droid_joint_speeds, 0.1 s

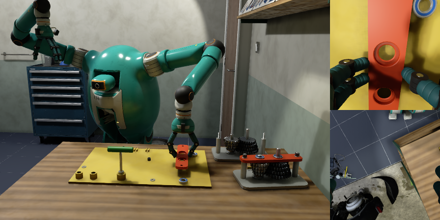R joints 107 72 -46 115 126 -115 -11, 315 -198 402, 0 0 -100, 0 100 0, 126, tips 0 -75 146, 12 74 147, -12 74 147. L joints 80 107 -100 108 -81 57 125, 330 515 56, 1 -1 -100, -36 93 -1, 41, tips 0 30 145, 12 -28 146, -12 -28 147. Torso joints 480. Base. Camera 1347 933 507, -87 -42 -24, -44 90 1

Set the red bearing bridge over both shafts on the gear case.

[0.00, 0.00, 0.00, 0.00, 0.00, 0.00, 0.00, 0.00, 0.000, 0.000, 0.000, 0.000, 0.000, 0.000, 0.000, 0.000, 0.000, 0.12, 0.54, 0.24, 0.15, 0.19, 0.43, -0.43, 0.79, 0.000, 0.000, 0.000, 0.000, 0.000, 0.000, 0.000, 0.000, 0.000, 0.000, 0.000, 0.000, 0.00]
